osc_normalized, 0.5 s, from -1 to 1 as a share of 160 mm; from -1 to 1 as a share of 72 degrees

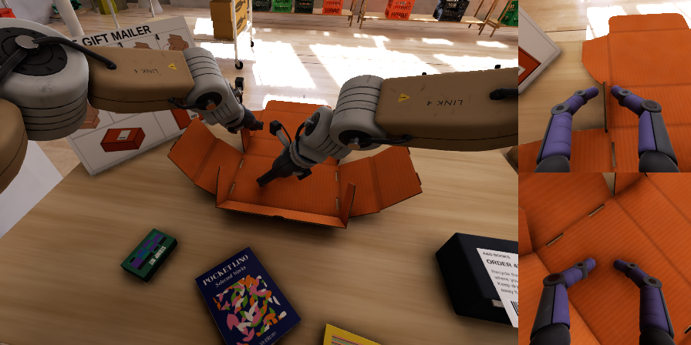R 537 47 18, 36 40 -84, 73 -68 -1, 27, tips 0 -22 146, 0 21 146. L 684 139 55, 72 -4 -69, -6 -100 1, 18, tips 0 17 146, 0 -17 146. Base. Head 9 44. Camera 111 13 446, 71 11 -69, 15 -99 0

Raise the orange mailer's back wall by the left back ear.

[0.000, 0.000, 0.000, 0.000, 0.000, 0.000, 0.34, 0.000, -0.007, 0.001, 0.000, 0.013, 0.008, 0.000, 0.000, 0.000, 0.000, 0.000, 0.000, 0.95, 0.000, -0.063, 0.000, 0.000, 0.040, 0.001, 0.000, 0.000, 0.000, 0.000, 0.000]
